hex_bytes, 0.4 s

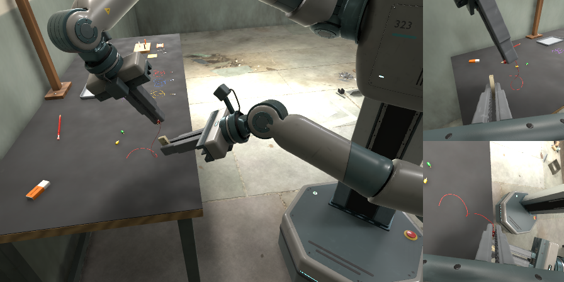R -149 361 591, 38 88 29, 92 -38 -7, 7. L -123 421 542, -86 44 25, 25 -5 97, 8. Camera 544, -3 60 80, 100 4 0

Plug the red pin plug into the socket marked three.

7808738347667D392CFFF7F58047FE800800800FFC
